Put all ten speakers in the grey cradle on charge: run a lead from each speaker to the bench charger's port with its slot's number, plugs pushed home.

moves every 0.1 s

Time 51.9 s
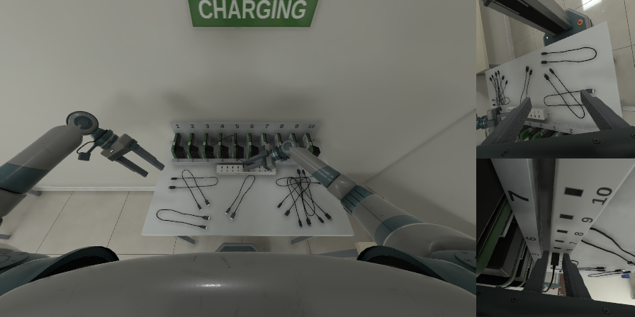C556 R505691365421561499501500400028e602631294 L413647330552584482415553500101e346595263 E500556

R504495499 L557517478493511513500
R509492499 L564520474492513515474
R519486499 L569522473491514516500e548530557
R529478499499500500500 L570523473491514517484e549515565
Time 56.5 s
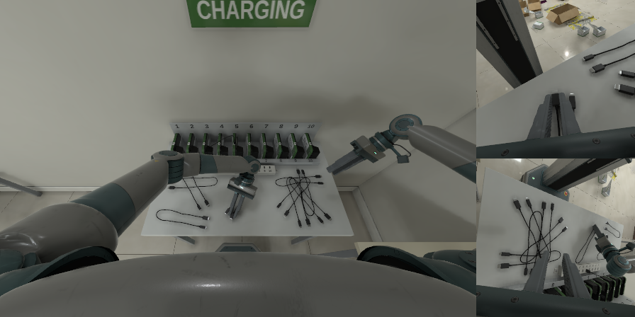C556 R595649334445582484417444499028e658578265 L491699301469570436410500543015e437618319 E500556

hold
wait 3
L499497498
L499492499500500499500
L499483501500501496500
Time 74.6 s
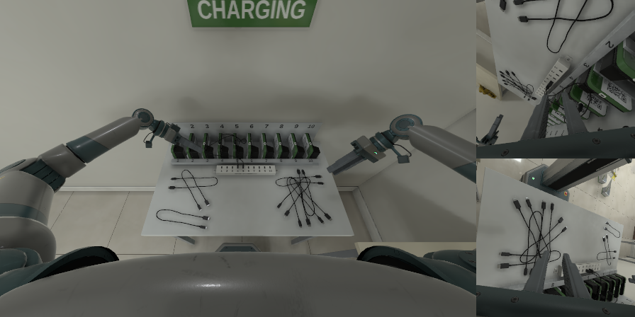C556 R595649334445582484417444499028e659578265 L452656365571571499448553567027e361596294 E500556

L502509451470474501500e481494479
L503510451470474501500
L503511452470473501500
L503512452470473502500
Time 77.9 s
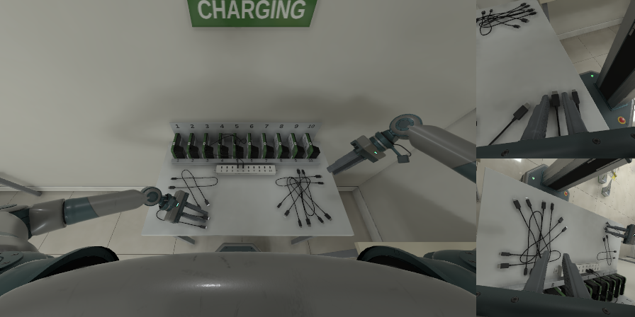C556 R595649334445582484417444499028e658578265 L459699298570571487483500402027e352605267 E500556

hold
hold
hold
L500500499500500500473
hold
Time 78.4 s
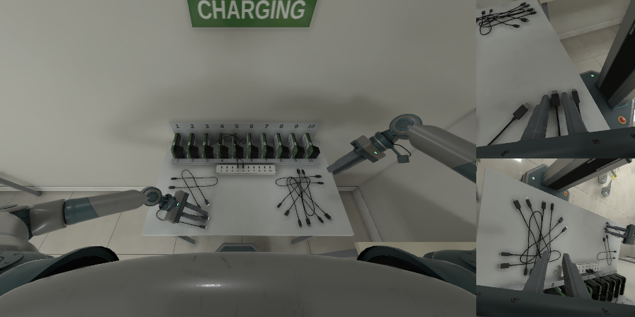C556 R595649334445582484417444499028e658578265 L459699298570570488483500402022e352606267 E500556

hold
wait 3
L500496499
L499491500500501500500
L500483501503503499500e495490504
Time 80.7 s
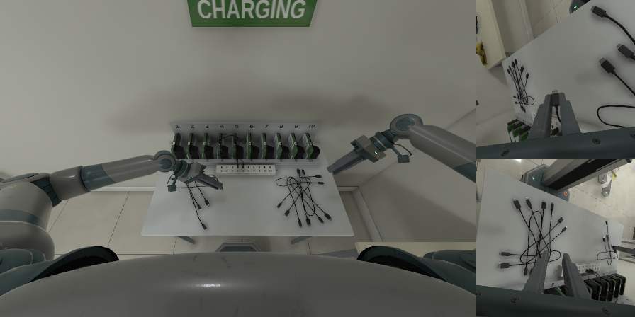C556 R595649334445582484417444499028e658578265 L477674328570571494430571512015e361602288 E500556

L515496532529526498500
L514498532529526498500
L513499533529526498500
L513501534529526498500
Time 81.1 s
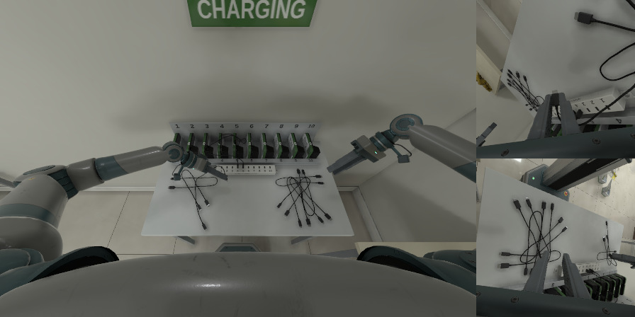C556 R595649334445582484417444499028e658578265 L482673340570571496443560555015e367604295 E500556

L511502534529526499500
L510504534529526499500
L509505534530526499500
L507508533529526499500
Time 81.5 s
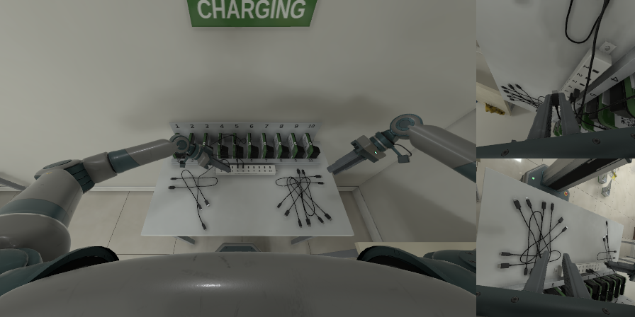C556 R595649334445582484417444499028e658578265 L486675352570571498466536587015e374606301 E500556

L506510531528525500500
L504514527524522500500
L502517522520518500500
L500520514514512500500e516508505
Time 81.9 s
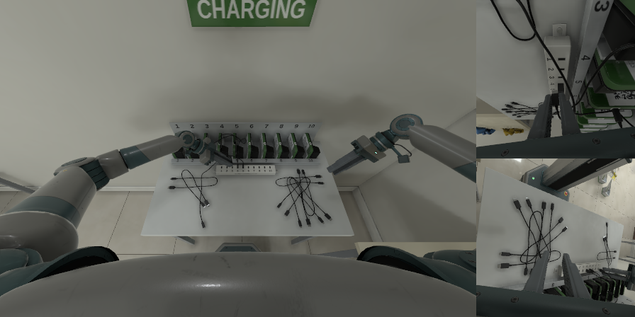C556 R595649334445582484417444499028e658578265 L488679362570571500493508599015e381609305 E500556

L500520508509507500500
L499516503
L500511500
L499506499
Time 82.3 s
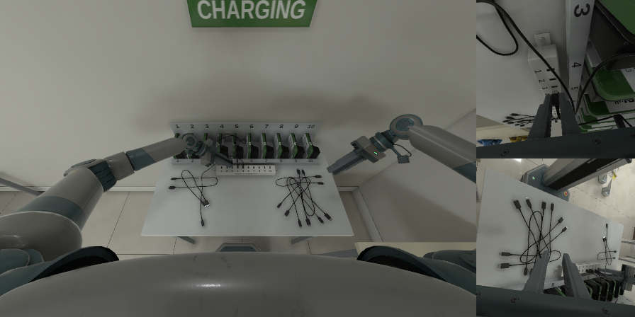C556 R595649334445582484417444499028e658578265 L488686365570571501499500600015e385612305 E500556

hold
hold
hold
L499499499
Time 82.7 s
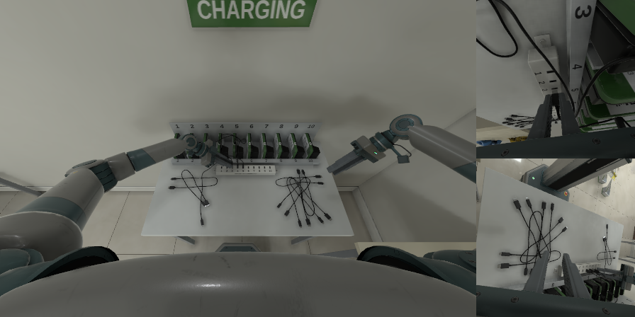C556 R595649334445582484417444499028e658578265 L488687365570571501499500600015e385612305 E500556

hold
L499500499
L500501499501500499500
L500503499
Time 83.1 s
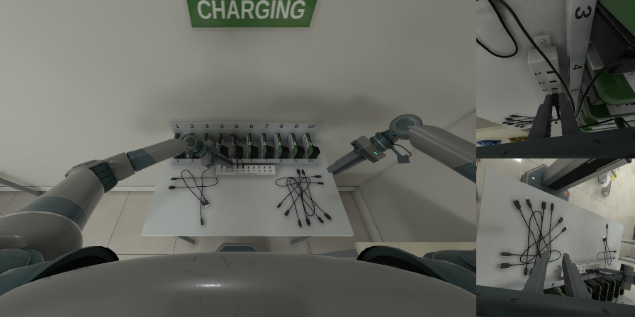C556 R595649334445582484417444499028e658578265 L488687365570571501499500600015e385612305 E500556

L499505499
L499505499
L499505499
L499506499
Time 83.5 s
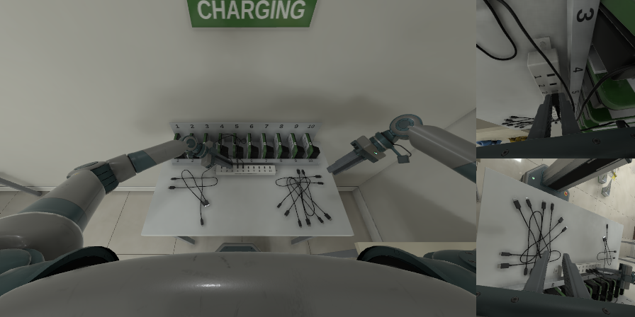C556 R595649334445582484417444499028e658578265 L488689365571570501499499600015e386614304 E500556

L499508499
L499509499
L499510498
L499510498
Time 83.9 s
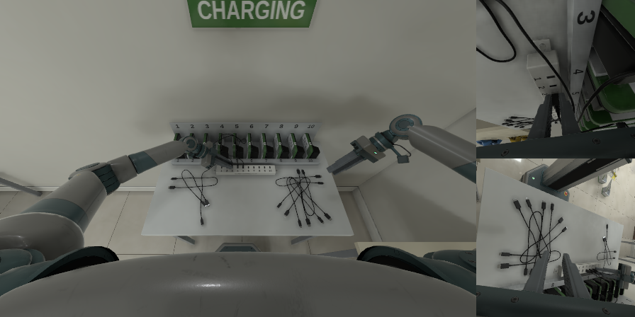C556 R595649334445582484417444499028e658578265 L488689365572570501499499600015e386615304 E500556

hold
hold
hold
L499502499500500501500
L499500499500500500513
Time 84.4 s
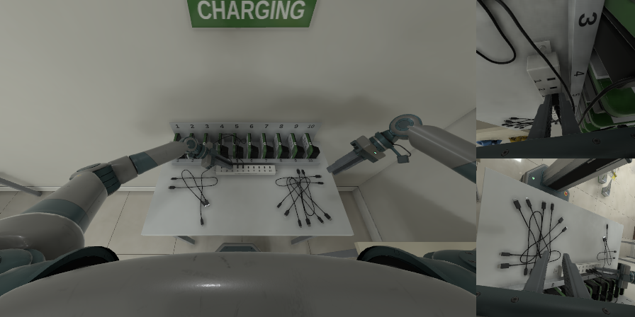C556 R595649334445582484417444499028e658578265 L488690365572570501499499600015e386615304 E500556

L499499499
hold
hold
hold
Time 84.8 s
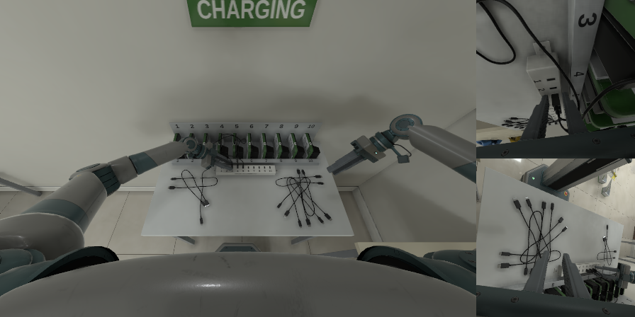C556 R595649334445582484417444499028e658578265 L488690365572570501499499600028e386615303 E500556

L496496499
L492492499
L483483499
L473475499
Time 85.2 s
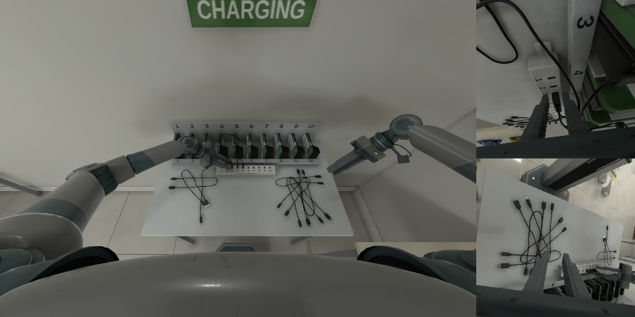C556 R595649334445582484417444499028e658578265 L486688365572570501499499600028e384614303 E500556

L463465499499500500500e470478495
L458459497497499500500e466473494
L458457494492497501500e467470495
L461460487486494503500e471470496
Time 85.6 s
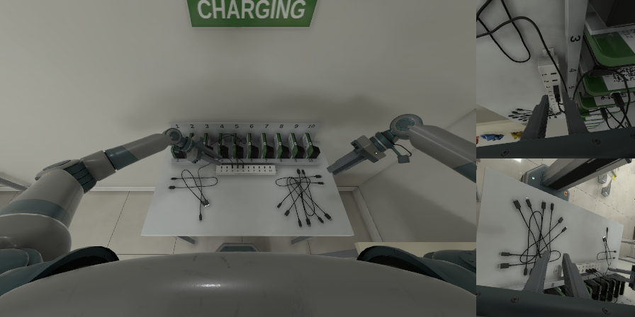C556 R595649334445582484417444499028e658578265 L473675364571570500497502600028e372605300 E500556

L468466479479490505500e477471498
L475473471474487508497
L481481464470485510500
L485486459468484512500
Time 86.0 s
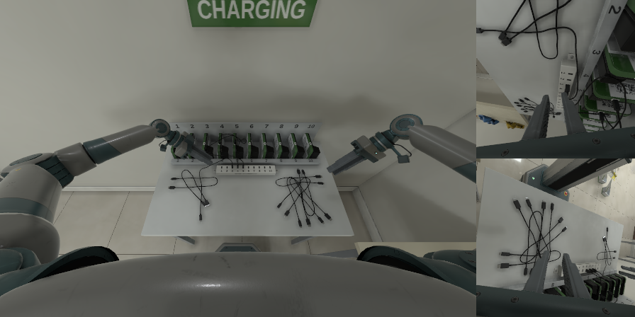C556 R595649334445582484417444499028e658578265 L463665355566574490481529594025e365595299 E500556

L488491455468483513500
L489493454469482515500
L491495453470482516500
L492497453470482517500
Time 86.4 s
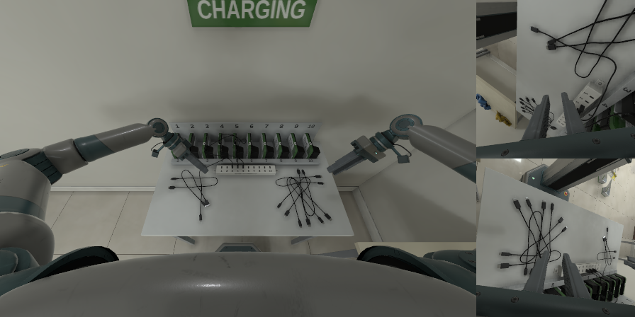C556 R595649334445582484417444499028e658578265 L460662340558578475456555571025e362590299 E500556

L492499453471481519500e500490506
L493500453472481520500e501491507
L493502453474481521500
L494504453475482522500
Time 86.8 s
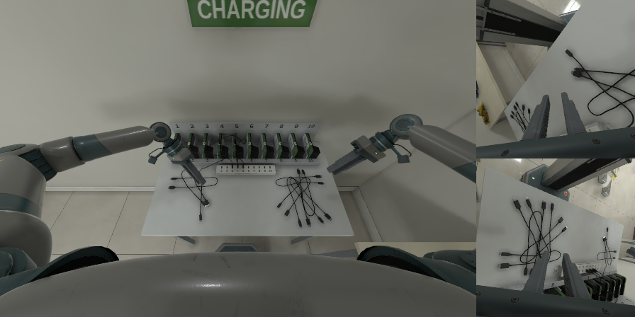C556 R595649334445582484417444499028e658578265 L458662326548579462433561541025e361587300 E500556

L494505453476482523500
L495507453476482525500
L495510454478481526500
L495513456479482527500
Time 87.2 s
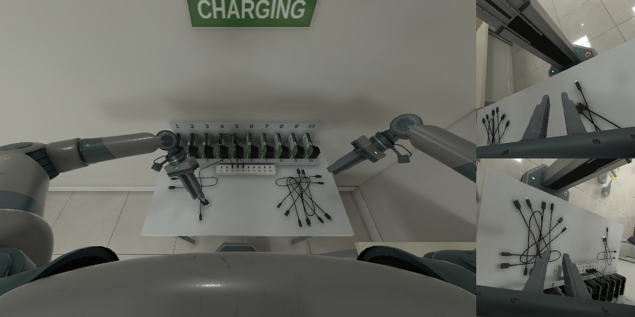C556 R595649334445582484417444499028e658578265 L456665308535577447410543503025e363588302 E500556

L496519460481483527500e515509511
L496526464483484526500e519513512
L497536473486486522500e521518510
L498544480490490518500
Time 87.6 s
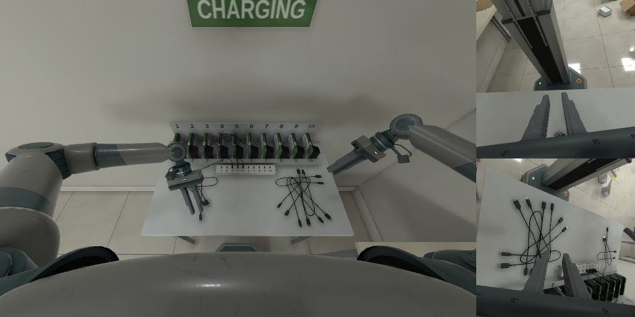C556 R595649334445582484417444499028e658578265 L455674296523574436403512478025e368592305 E500556

L499546489494494511500
L499543493497497506500
L499532497
L499520498
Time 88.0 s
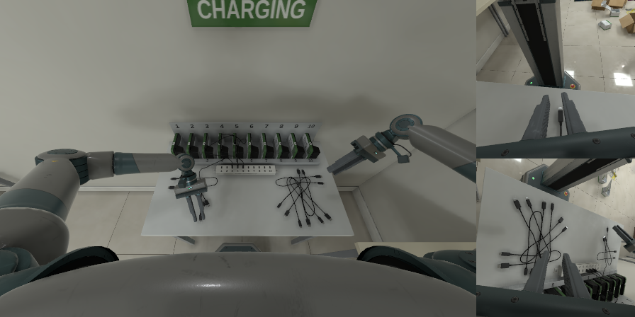C556 R595649334445582484417444499028e658578265 L455687293520571433404501473025e374600306 E500556

L499510499
hold
hold
hold
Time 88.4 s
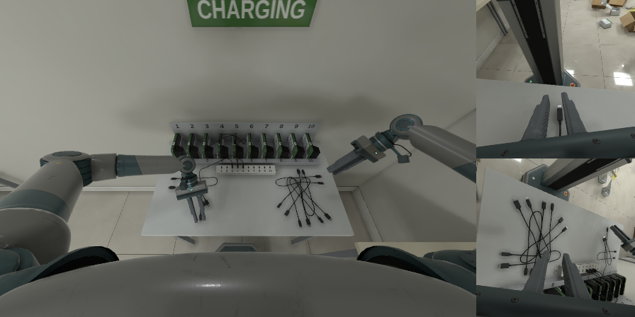C556 R595649334445582484417444499028e658578265 L455691293519572433404500473025e375601305 E500556

L497499503500502500500
L495500507499504500500
L494502511499507500500
L493505513499508500500
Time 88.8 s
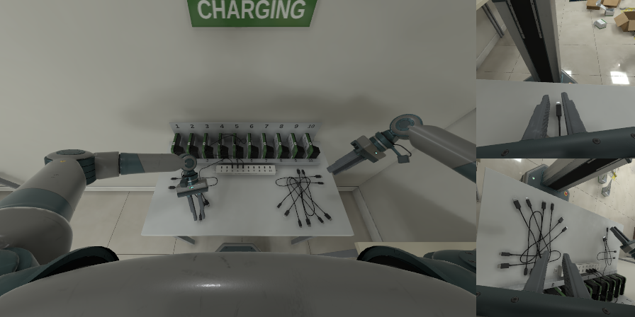C556 R595649334445582484417444499028e658578265 L454692295517571432403500476025e377601307 E500556

L494511510499507500500
L496515506
L498517501
L499515500
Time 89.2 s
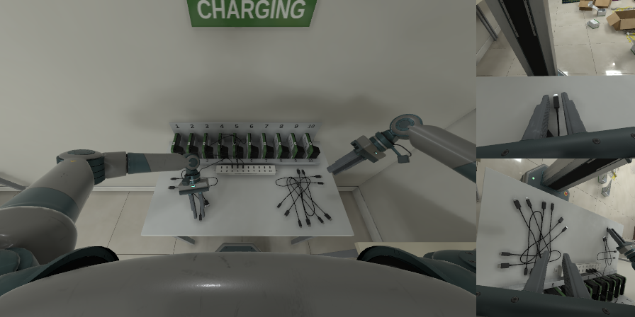C556 R595649334445582484417444499028e658578265 L453697298512570430402500482025e381604309 E500556

L499511499
L499507499
hold
hold
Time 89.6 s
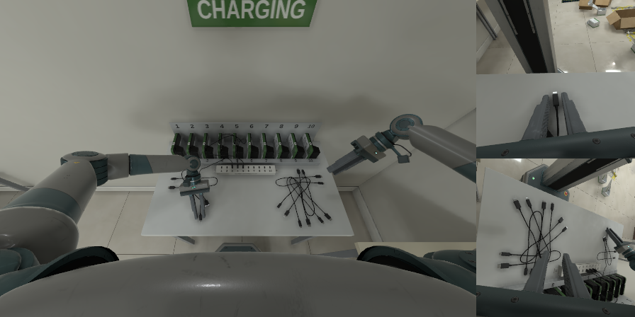C556 R595649334445582484417444499028e658578265 L453699298512570430402500482025e383606309 E500556

hold
L499500499501500500475
hold
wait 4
L499496499
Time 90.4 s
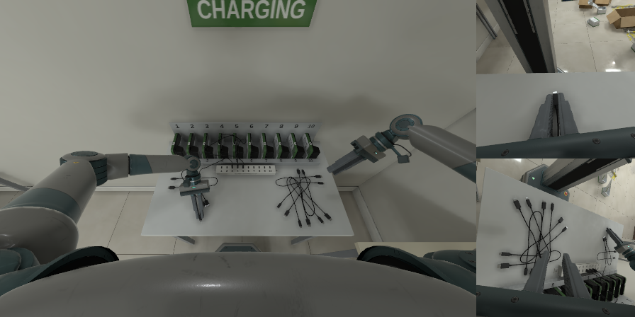C556 R595649334445582484417444499028e658578265 L453699298512571431402500482011e382605308 E500556

L499490500
L499477501502502497500e491486503
L500465503504504492500e483479502
L502449508507507485500e474471499
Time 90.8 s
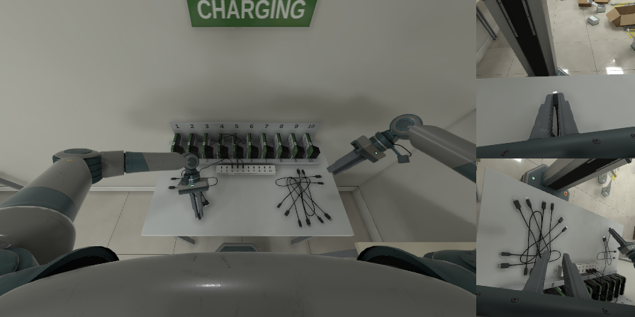C556 R595649334445582484417444499028e658578265 L453693298513572432401503484011e379601309 E500556

L503438515510510479500
L505430525513514474500
L506429533516516472500
L508431543518518471500
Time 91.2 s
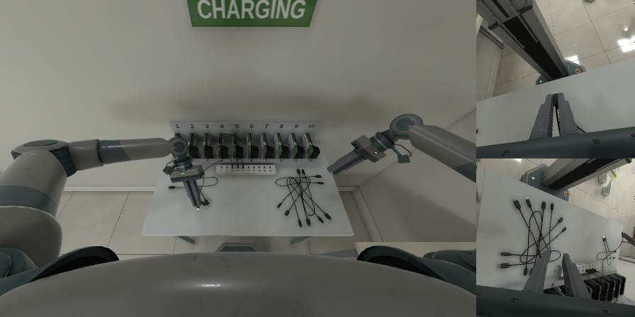C556 R595648334445582484417444499028e658578265 L454671306524577441405531502011e368589307 E500556

L509436551519518471500
L510441559521519472500e493475504
L510447565523519473500e498479507
L509453570524519475500e502483509
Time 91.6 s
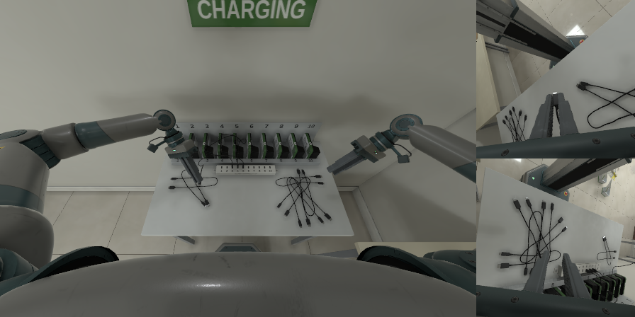C556 R595649334445582484417444499028e658578265 L457650326539580454424556533011e364581307 E500556

L509458572525518476500
L508464575527518478500
L507468577529518479500
L505474579530518481500
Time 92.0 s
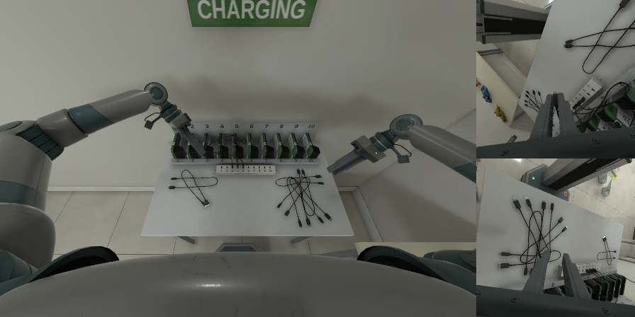C556 R595649334445582484417444499028e658578265 L460638348550580466448559561011e367578311 E500556

L503480581531518482500e521501518
L499488580532518484500e523505517
L495497577533517485500e523509515
L487513564533516487500e517517507
